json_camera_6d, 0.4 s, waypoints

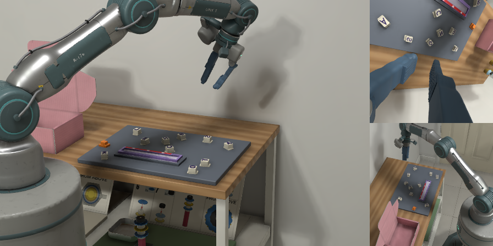R 68 -134 1892, -40 80 45, -85 -51 14, 28. Base. Camera 739, -2 -94 -34
{"arm": {"position": [0.068, -0.134, 1.892], "rotation": [-0.345, 0.328, -0.880, -0.850, -0.507, 0.144], "gripper": 0.028}, "base": [0.000, 0.000, 0.000]}

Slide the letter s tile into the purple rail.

{"arm": {"position": [0.070, -0.043, 1.925], "rotation": [-0.345, 0.329, -0.879, -0.850, -0.507, 0.144], "gripper": 0.028}, "base": [0.000, 0.000, 0.000]}
